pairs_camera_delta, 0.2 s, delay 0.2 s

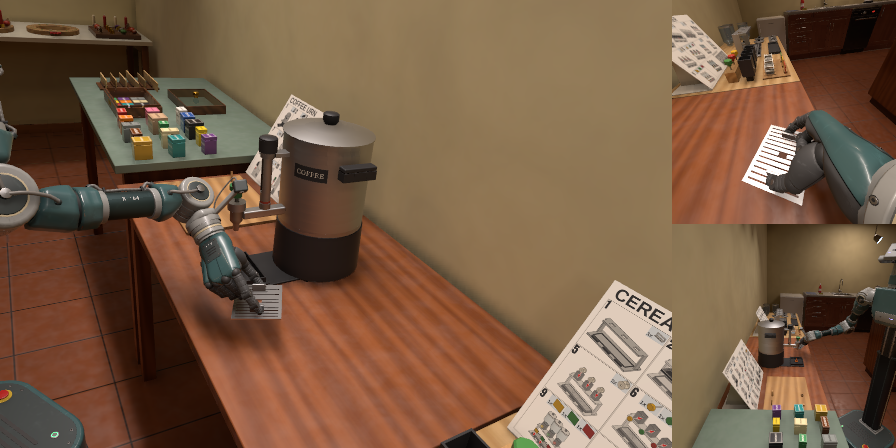R -150 134 974, 55 71 43, 10 46 -88, 46, tips 15 8 124, 15 92 126, 7 45 62, -10 43 56, -22 42 51. Base. Camera 656, 12 -89 -45

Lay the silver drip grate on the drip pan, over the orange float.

position x=-78 y=-34 z=+49 rotation rx=+1.3 ry=-10.0 rz=-5.3 grip=-16 thumb thumb_x=+2 thumb_y=+13 thumb_z=+0 index index_x=+1 index_y=-13 index_z=+0 middle middle_x=+0 middle_y=-1 middle_z=+1 ring ring_x=+0 ring_y=-1 ring_z=+0 little little_x=+0 little_y=+0 little_z=+0
